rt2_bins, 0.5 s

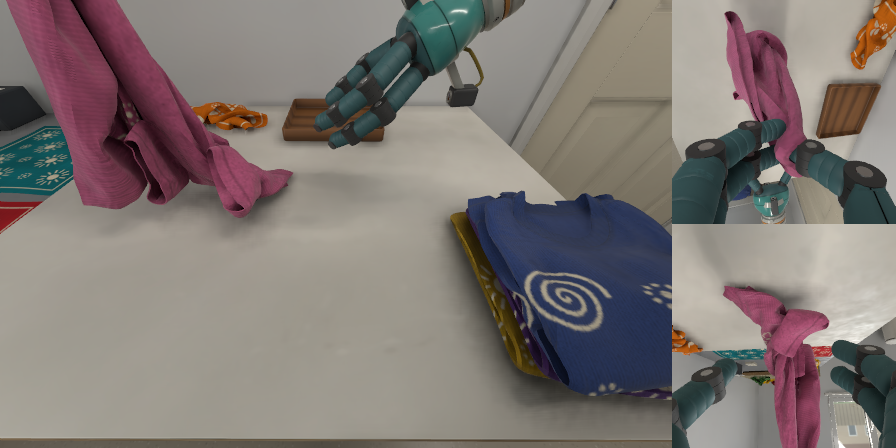R 472 1 946, 1 79 -62, -100 1 -1, 75, tips 0 -47 145, 12 46 146, -12 46 146. L 450 217 1139, 26 -25 -93, 97 2 26, 0, tips 0 6 143, 12 -7 146, -12 -7 145. Base. Head 0 45. Camera 189 0 1046, 71 0 -71, 0 -100 0

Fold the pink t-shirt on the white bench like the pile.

0 127 128 128 128 128 128 102 128 128 128 128 128 128 128 128 128 128 128 128 126 128 130 255 128 128 128 128 128 128 128 128 128 128 128 128 128 128
